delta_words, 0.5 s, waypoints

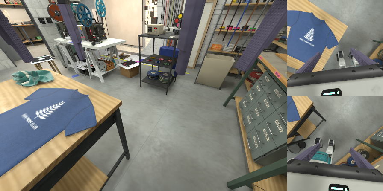R 141 79 194, 0 100 0, 99 0 14, 128. L -246 88 284, 0 100 0, 99 0 14, 128. Base. Head -8 39. Camera 1183, 0 63 78, 100 0 0

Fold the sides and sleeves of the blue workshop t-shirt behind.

R away 1 tipaway 0 L away 1 tipaway 0 B624500500
